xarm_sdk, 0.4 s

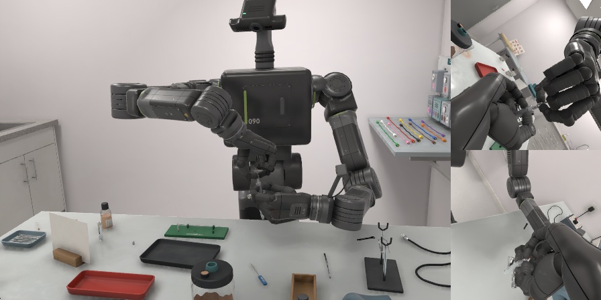R 439 -40 191, -2 6 -100, -40 92 6, 0, tips 17 37 106, 21 54 108, 6 45 63, -10 43 56, -22 42 51. L 433 -50 172, -67 -72 18, -73 68 0, 0, tips 18 -35 106, 19 -55 108, 7 -45 63, -10 -43 56, -22 -42 51. Base. Camera 1378 -68 502, -97 -5 -24, -4 100 -4
right.set_servo_cartesian([438.7, -40.1, 191.5, 176.5, 0.0, -156.7])
right.set_gripper_position(0)
right.move_thumb(16.9, 36.5, 105.6)
right.move_index(20.7, 53.7, 108.2)
right.move_middle(6.4, 44.8, 62.5)
right.move_ring(-10.0, 43.2, 55.8)
right.move_little(-21.8, 41.9, 51.3)
left.set_servo_cartesian([433.0, -50.1, 172.0, 0.6, -79.8, 46.5])
left.set_gripper_position(0)
left.move_thumb(18.1, -35.0, 106.4)
left.move_index(18.8, -54.7, 107.9)
left.move_middle(6.6, -45.3, 62.9)
left.move_ring(-10.0, -42.7, 55.9)
left.move_little(-22.0, -41.6, 50.5)
base.move(0.0, 0.0, 0.0)

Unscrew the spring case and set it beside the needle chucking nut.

right.set_servo_cartesian([437.0, -39.8, 190.5, 176.8, -0.3, -124.0])
right.set_gripper_position(2)
right.move_thumb(19.4, 42.0, 103.4)
right.move_index(20.8, 45.9, 103.4)
right.move_middle(6.4, 44.8, 62.3)
right.move_ring(-10.3, 42.8, 55.8)
right.move_little(-21.2, 41.1, 51.3)
left.set_servo_cartesian([433.6, -48.8, 172.7, 0.2, -79.7, 46.9])
left.move_thumb(20.6, -55.3, 94.2)
left.move_index(24.1, -33.5, 89.8)
left.move_middle(6.6, -45.4, 63.0)
left.move_ring(-10.5, -42.2, 56.5)
left.move_little(-21.5, -41.6, 50.9)
